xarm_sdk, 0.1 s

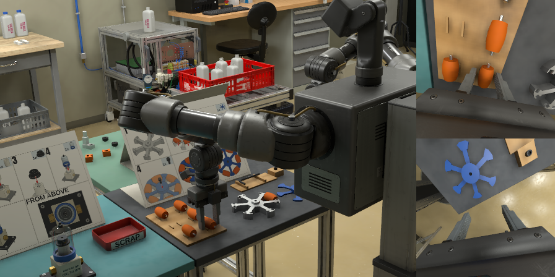R 409 -244 952, 0 0 -100, 94 -34 0, 70. L 422 222 865, 0 0 -100, -6 -100 0, 42. Base. Camera -805 1187 1697, 73 -58 -34, -64 -77 -5
right.set_servo_cartesian([409.4, -243.6, 952.4, 180.0, 0.0, 70.2])
right.set_gripper_position(541)
left.set_servo_cartesian([422.1, 222.4, 864.8, -179.8, -0.2, -3.5])
left.set_gripper_position(321)
base.move(0.0, 0.0, 0.0)

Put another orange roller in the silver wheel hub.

right.set_servo_cartesian([409.4, -243.5, 952.4, 180.0, 0.0, 70.2])
left.set_servo_cartesian([421.8, 223.2, 864.6, -179.8, -0.2, -3.5])
left.set_gripper_position(167)
